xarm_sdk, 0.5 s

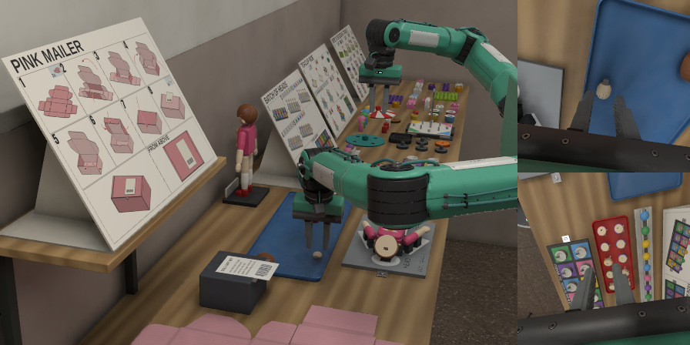R 435 -385 254, -1 -1 -100, 98 -18 -1, 23. L 575 58 43, -1 -14 -99, 99 -12 0, 27. Base. Camera 538 1589 773, 11 -93 -34, -99 -12 1
right.set_servo_cartesian([435.5, -385.0, 254.4, -179.5, 0.7, 79.5])
right.set_gripper_position(177)
left.set_servo_cartesian([575.4, 58.0, 43.0, 179.7, 8.1, 83.0])
left.set_gripper_position(210)
base.move(0.0, 0.0, 0.0)

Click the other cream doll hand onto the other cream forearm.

right.set_servo_cartesian([435.8, -385.3, 254.5, -179.5, 0.6, 79.5])
left.set_servo_cartesian([576.0, 56.4, 47.8, 179.9, 0.2, 83.0])
